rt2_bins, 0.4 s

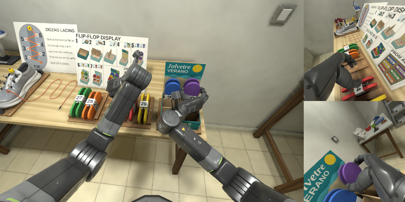R 539 -181 1014, 98 -11 -18, -10 -99 1, 66, tips 15 6 124, 23 87 126, 7 88 125, -10 43 56, -22 42 51. L 550 137 1000, 44 -5 -90, -11 -99 0, 47, tips 15 -16 125, 24 -78 125, 6 -77 125, -10 -41 66, -21 -39 60. Base. Head 0 48. Camera 72 -1 1464, 67 0 -75, 0 -100 0

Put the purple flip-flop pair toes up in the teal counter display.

0 128 128 128 128 128 128 75 127 114 129 128 134 128 128 137 129 128 128 128 128 128 128 128 128 128 128 128 128 130 128 128 128 128 128 128 128 128 128 128 128 128 128 128 128 128 128 128 128 128
